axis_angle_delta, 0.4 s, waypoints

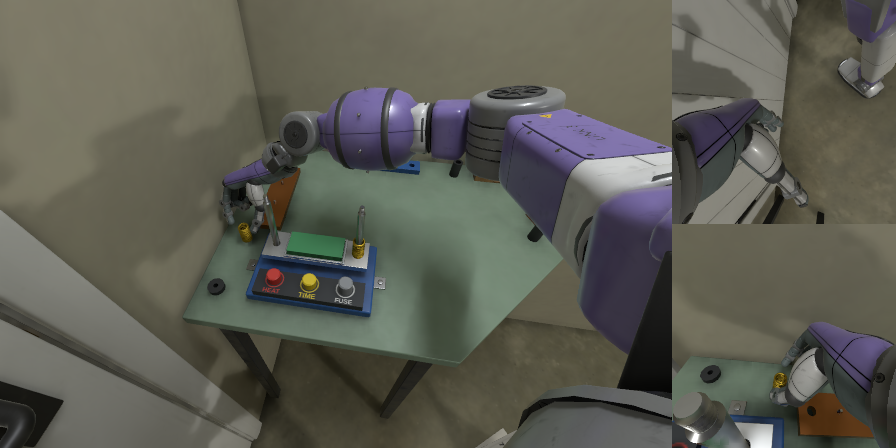R 571 -126 850, -21 37 -91, 87 50 0, 24, tips 15 20 124, 16 73 126, 6 44 74, -10 40 66. L -34 331 403, -62 17 -76, -78 -7 62, 96, tips 15 12 123, 21 -106 124, 4 -106 125, -13 -107 122. Base. Head -36 50. Camera 149 -45 1307, 52 -38 -77, -59 -81 0

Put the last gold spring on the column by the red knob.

right position: 0.0 0.0 -1.6; rotation: 0.88 -0.40 -0.27 0.1; gripper: 2.3; thumb: 0.0 0.0 0.0; index: 0.0 0.0 0.0; middle: 0.0 0.0 0.0; ring: 0.0 0.0 -0.1
left position: 0.0 0.0 0.0
base: 0.0 0.0 0.0
head: 0.1 0.0
